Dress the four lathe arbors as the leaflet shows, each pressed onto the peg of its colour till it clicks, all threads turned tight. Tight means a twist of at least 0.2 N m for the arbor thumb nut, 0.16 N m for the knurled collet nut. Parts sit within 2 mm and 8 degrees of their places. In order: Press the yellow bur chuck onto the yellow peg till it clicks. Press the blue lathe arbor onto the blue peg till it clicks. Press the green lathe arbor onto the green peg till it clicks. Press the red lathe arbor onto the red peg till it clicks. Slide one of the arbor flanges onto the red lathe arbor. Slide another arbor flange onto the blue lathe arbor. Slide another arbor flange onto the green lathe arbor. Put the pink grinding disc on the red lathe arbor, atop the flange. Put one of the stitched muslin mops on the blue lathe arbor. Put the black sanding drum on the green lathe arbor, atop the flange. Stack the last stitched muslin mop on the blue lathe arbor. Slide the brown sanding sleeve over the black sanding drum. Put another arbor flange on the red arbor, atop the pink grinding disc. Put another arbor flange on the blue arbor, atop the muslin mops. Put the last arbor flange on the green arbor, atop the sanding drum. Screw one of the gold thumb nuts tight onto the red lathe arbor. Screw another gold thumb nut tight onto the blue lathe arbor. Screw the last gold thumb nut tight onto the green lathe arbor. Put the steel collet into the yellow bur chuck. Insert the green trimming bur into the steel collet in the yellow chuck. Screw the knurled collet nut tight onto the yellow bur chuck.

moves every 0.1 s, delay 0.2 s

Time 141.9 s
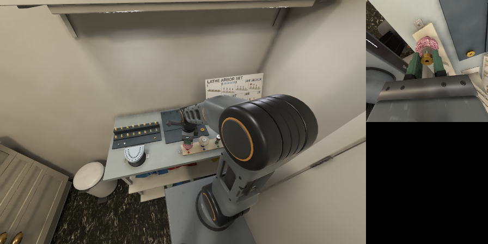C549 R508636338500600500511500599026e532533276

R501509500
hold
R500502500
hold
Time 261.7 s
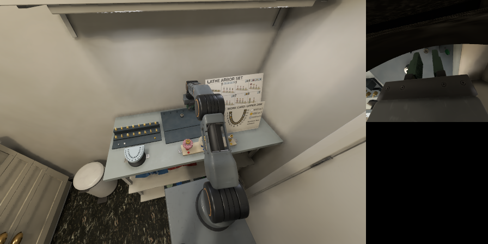C549 R511649424496598518597499525024e526573334

hold
hold
hold
R500505500
R500511500
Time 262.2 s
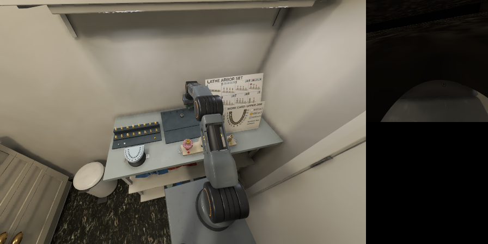C549 R511650425496598519597499526024e525575336

R500513500
R500510500
hold
R500501500
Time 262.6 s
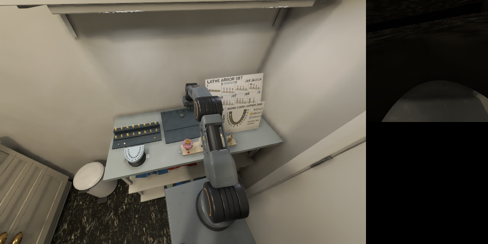C549 R511654425496598519597499526024e525577337

R500500500500500500476
hold
hold
hold
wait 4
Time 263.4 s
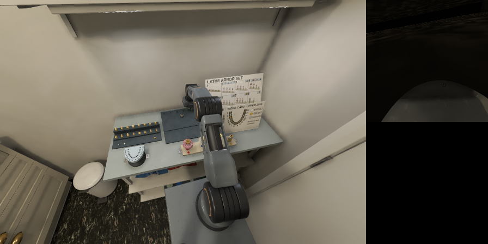C549 R511655425496598519597499526024e525578337

hold
hold
R500485499
R502470497
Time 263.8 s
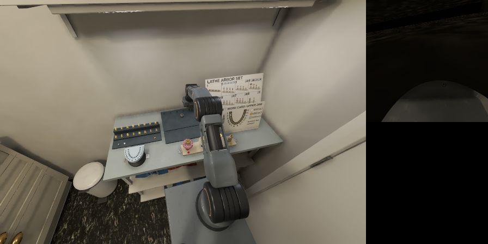C549 R511655425496598519597499526011e525577337

R508460487
R515462476
R521470466
R525480458
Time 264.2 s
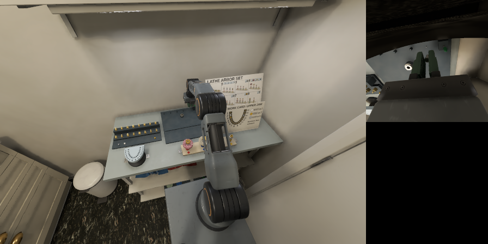C549 R513643421496598520597499526011e526570333

R528489455
R530493454
R531496454
R532497455
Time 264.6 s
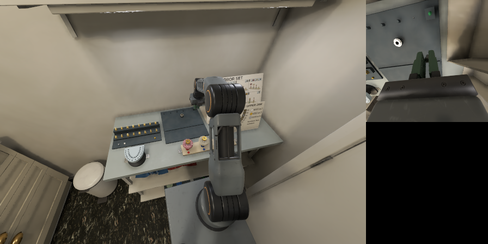C549 R524635404495598520597499526011e531553319

R534497457
R536497458
R537497459
R538497461
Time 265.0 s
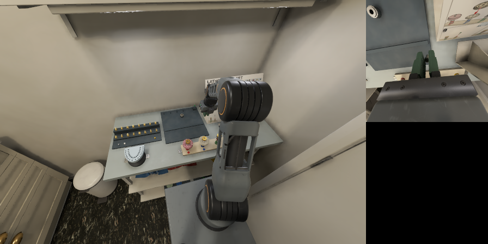C549 R538633386495598520596499526011e537543305

R540498463
R541498464
R542500464
R541504465
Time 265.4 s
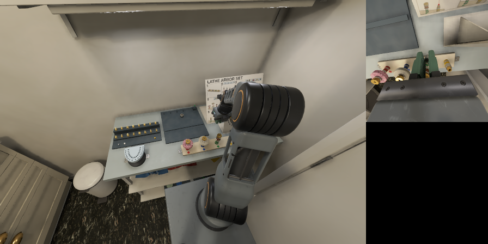C549 R553632371495598519596500526011e541537293

R535512471
R527517479
R515515488
R505508495
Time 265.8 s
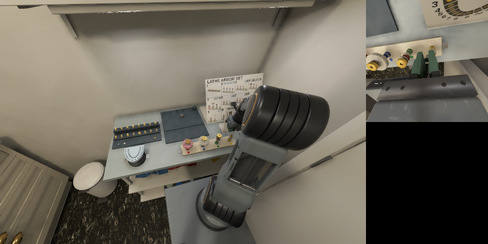C549 R569634358495598519596500526011e544536286

hold
hold
R501500501
hold
hold
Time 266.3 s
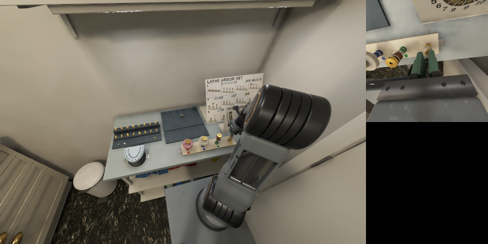C549 R573638354495598519596500526011e546536287

hold
R500504500
R500508500
R500509500
R500507500
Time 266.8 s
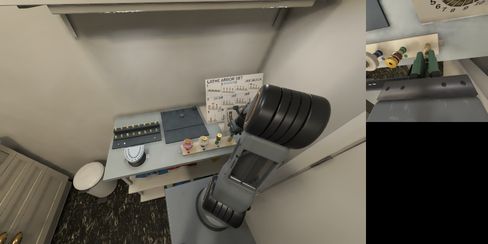C549 R573639355495598519596500526011e546536287

R500504500
hold
hold
hold
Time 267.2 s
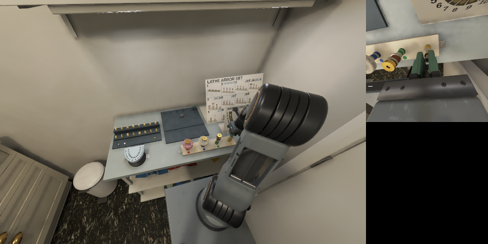C549 R573641355495598519596500526011e547537289

R500504500
R500507500500500500513
R500506500
hold
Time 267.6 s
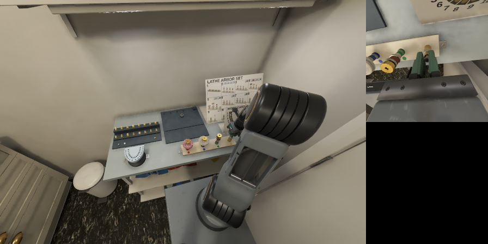C549 R573643355495598519596500526011e547537289

hold
hold
hold
hold
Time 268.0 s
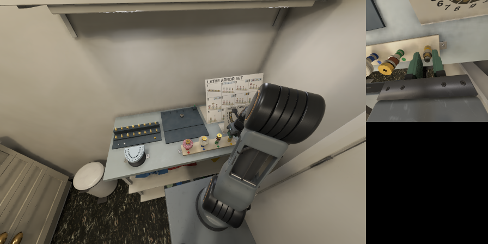C549 R573644355495598519596500526024e548537290

hold
R500485500
R498469502500501500500
R489461508501502500500
R478464517502504500497
R467480525502506501500
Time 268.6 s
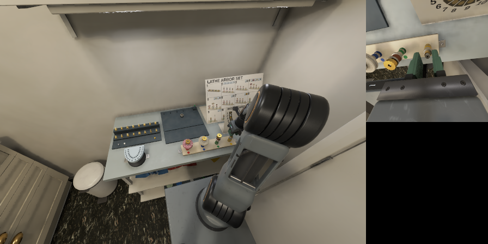C549 R573638355495598519597500526024e546536287

R460498530503507501500
R457509533503508501500
R456510534504508501500
R456510533504508501500
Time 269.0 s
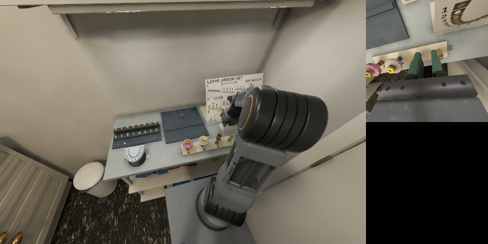C549 R560629364497597522598499518021e541535285

R457510534504508501500
R458510536504509500500
R460510538504509500500
R464510541504508500500
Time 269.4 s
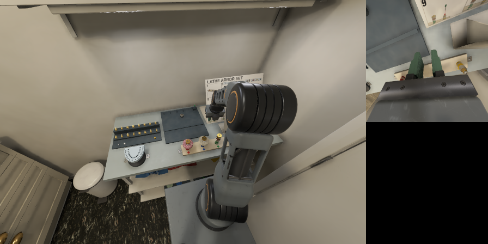C549 R541632378499596528600499506021e537538294

R469511544504508501500
R475511549504508500500
R483510552504508500500
R493509554504508500500
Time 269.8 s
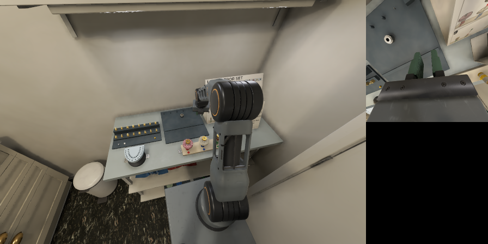C549 R526636395503595532600499493021e532544308

R501509554503507500500
R505510549503506500500
R506511541503505500500
R504508525502503499500
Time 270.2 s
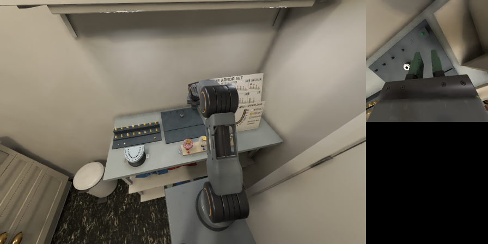C549 R521639414507593536598499482021e528558324

R503505511
R501502503
R501502501
hold
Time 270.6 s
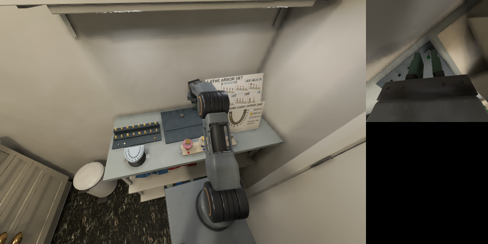C549 R522643429510592538597499476021e528568331

hold
R500509499
R500517499
R500518500
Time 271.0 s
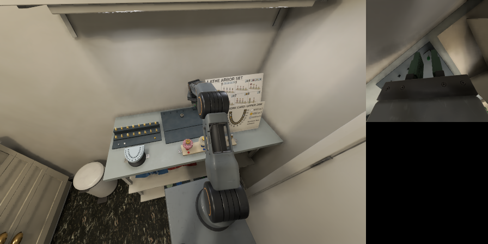C549 R522643429510592538597499476021e528568332

R500513500
R500507500
hold
R500500500
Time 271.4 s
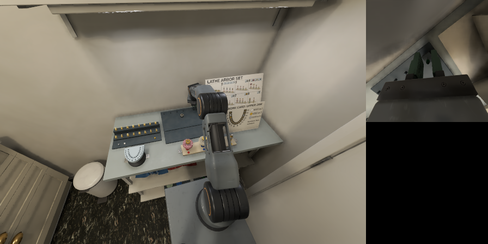C549 R522650429510592538597499476021e527570333

R500500500500500500479
hold
hold
hold
hold
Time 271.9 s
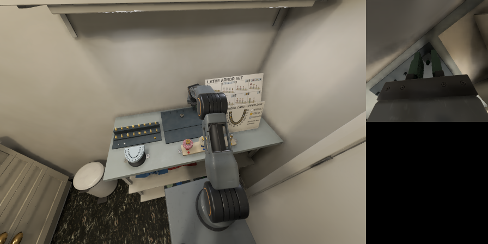C549 R522650429510592538597499476016e527571333

hold
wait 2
R500485499
R500470496
R498465481
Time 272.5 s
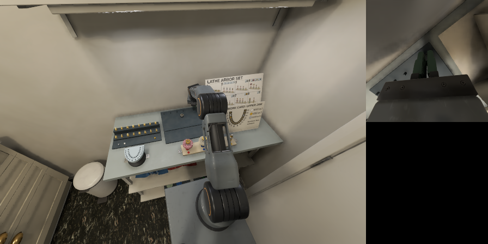C549 R522650429510592538597499476007e527571333

R496472464500499500500
R496481452
R498488447499499500500
R505493447499498500500
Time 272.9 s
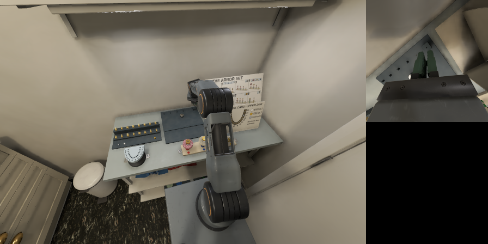C549 R522638421510592539597499477007e528559325

R514493448
R524493451499499500500
R530492455499499500500
R536492458499498500500
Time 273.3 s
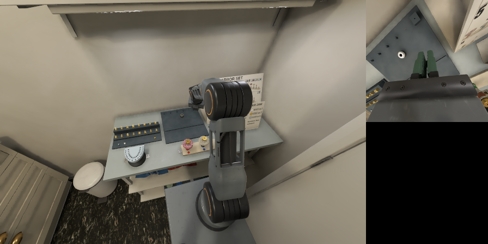C549 R523634402509592539598499479007e530545308

R539492461
R542493464499499500500
R544493466500498500500
R546492467500498500500
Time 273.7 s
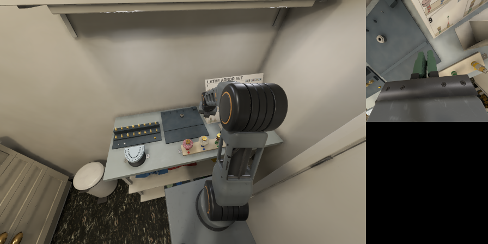C549 R537630383508592539598499482007e536537292

R546492468
R545493468499499499500
R544497468499498499500
R536507474
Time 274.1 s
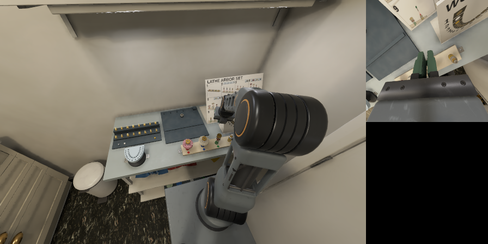C549 R557627368506592539599500484007e539534280

R526517482
R514517491
R505509497500500500500
R501503499
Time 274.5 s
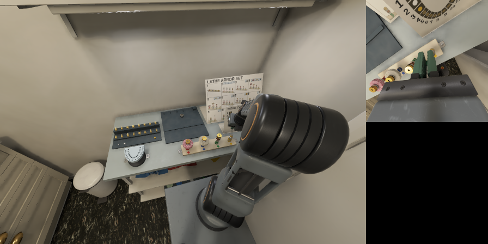C549 R572629357506592539599499486007e540533276

hold
hold
hold
hold
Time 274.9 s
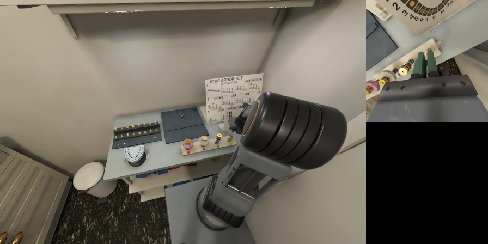C549 R574632356506592539599500486007e541534277

R500504501
R500508500
R500509500
R500507500
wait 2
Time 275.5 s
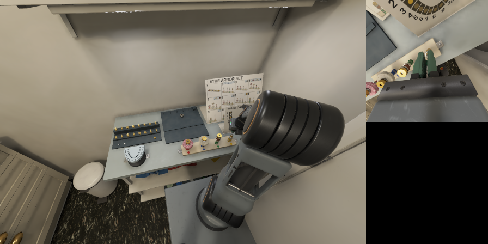C549 R574634356506592539599500486007e542534279

R500500500
hold
hold
R500505500
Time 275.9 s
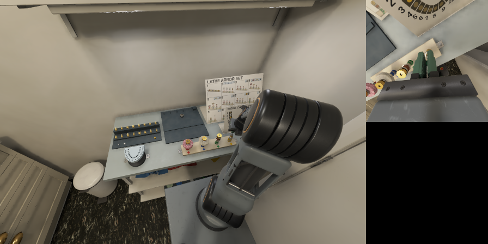C549 R574635356506592539599500486007e542534280

R500510500
R500510500
R500507500500500500515
R500504500
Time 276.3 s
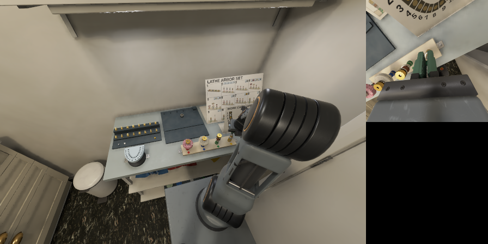C549 R574637356506592539599500486007e543534281

hold
hold
hold
hold
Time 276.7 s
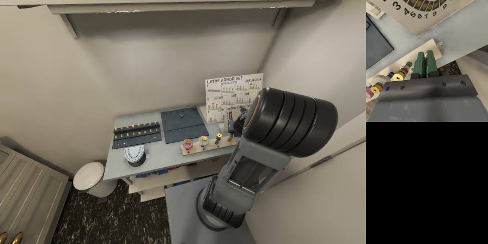C549 R574639356506592539599500487007e544535282

hold
hold
R500485500
R497472501
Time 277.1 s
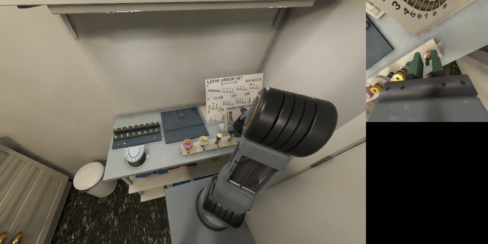C549 R574639356506592539599500487022e544535283

R486469509498498500500
R473477519496496501513
R464492526494494501500
R459505528493493501500
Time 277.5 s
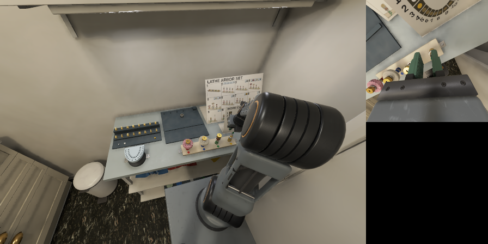C549 R570629359505593537599499488022e540534278

R457512529493493501500
R457513530494494501500
R457513529494494500500
R457513529494493500500
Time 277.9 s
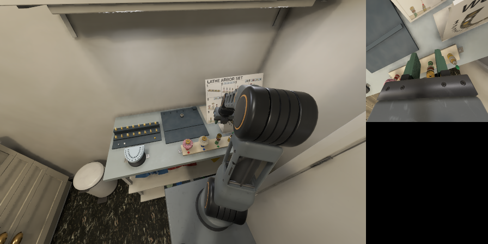C549 R552631370501596528600499497035e540535286

R458513529494493501500
R458513529494493501500
R458513529494493500500
R458513529494493500500
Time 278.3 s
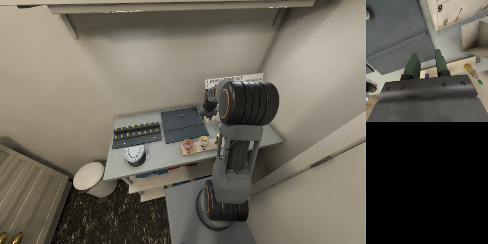C549 R536635381500598520600499506035e536540300

R458513529494494500500
R458513529494494500500
R458514529494494499500
R460515528494494499500
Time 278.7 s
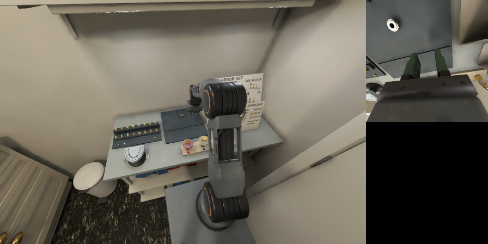C549 R516641394499600509599499516035e529550315

R466519523495494500500
R475521517497496500500
R487515509499498500500
R496508504
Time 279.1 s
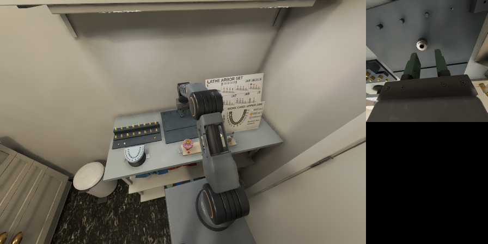C549 R500648405501600501597499525035e521564328

R500502501
hold
hold
hold
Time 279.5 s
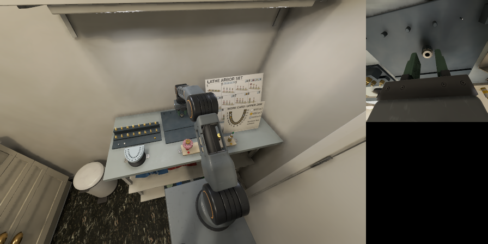C549 R498651406501600500597499526035e518570331

R501508500
R501515499
R500517499
R500512500
R500507500
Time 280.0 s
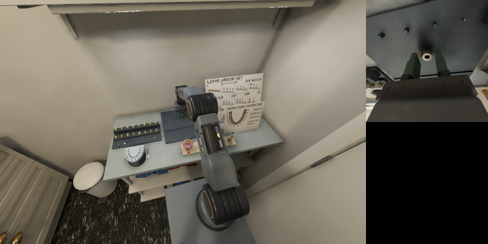C549 R498655406501600500597499526035e518571332

hold
hold
R500499500500500500465
hold
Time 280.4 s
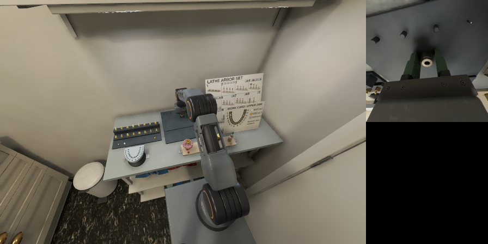C549 R498658406501600500597499526035e518572333

hold
hold
hold
hold
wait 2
